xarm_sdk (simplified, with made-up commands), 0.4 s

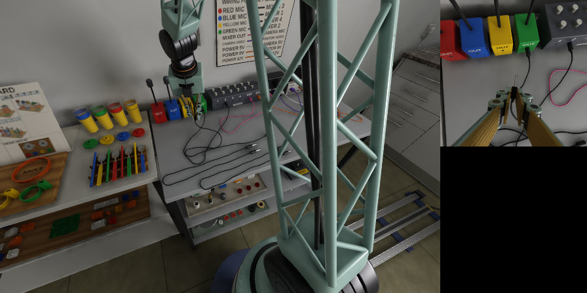R 708 43 106, 20 -10 -98, -30 -95 4, 12. Base. Head -22 47. Camera 54 181 607, 63 -25 -74, -37 -93 0
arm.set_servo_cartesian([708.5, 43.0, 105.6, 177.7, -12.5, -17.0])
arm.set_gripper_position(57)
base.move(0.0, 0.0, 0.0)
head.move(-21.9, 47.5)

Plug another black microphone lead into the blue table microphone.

arm.set_servo_cartesian([748.2, 112.1, 90.3, 179.6, -12.5, -3.8])
arm.set_gripper_position(0)
